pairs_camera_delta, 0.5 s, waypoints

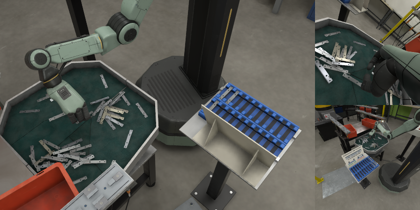R -296 39 1142, 2 58 81, 70 57 -43, 6, tips 22 38 129, 24 74 130, 8 52 90, -13 48 80. Base. Camera 1010, -1 -58 -81

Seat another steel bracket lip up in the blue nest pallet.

position x=-31 y=+8 z=+5 rotation rx=-0.2 ry=-0.5 rz=+0.5 grip=+1 thumb thumb_x=+0 thumb_y=+0 thumb_z=+0 index index_x=+0 index_y=+0 index_z=+0 middle middle_x=+0 middle_y=+0 middle_z=+0 ring ring_x=+0 ring_y=+0 ring_z=+0 | base forward=+0 left=+0 turn_left=+0.0
